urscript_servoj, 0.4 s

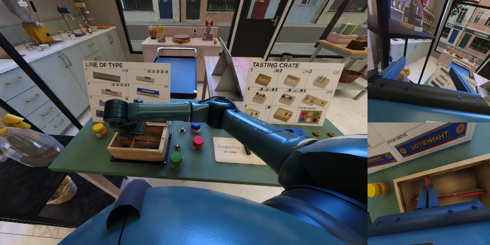R joints 70 3 -80 88 -135 94 104, 492 62 64, 41 -2 -91, -39 -91 -16, 3. L joints 8 76 71 143 -102 92 44, 301 381 493, 99 10 -7, 11 -99 8, 110. Torso joints 407. Base. Head -19 46. Camera 106 -26 477, 66 -23 -72, -32 -95 0
servoj([1.2242, 0.0583, -1.3948, 1.5359, -2.3520, 1.6479, 1.8126]) # right
rq_move(248) # right
servoj([0.1470, 1.3180, 1.2386, 2.4970, -1.7784, 1.6046, 0.7728]) # left
rq_move(0) # left
set_torso([0.407])
set_base([0.000, 0.000, 0.0000])
set_head([-0.3290, 0.7986])

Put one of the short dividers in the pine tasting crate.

servoj([1.2643, -0.0469, -1.4255, 1.3799, -2.2985, 1.7331, 1.7404]) # right
rq_move(255) # right
servoj([0.1473, 1.3178, 1.2391, 2.4967, -1.7776, 1.6046, 0.7721]) # left
set_base([0.000, 0.000, -0.0001])
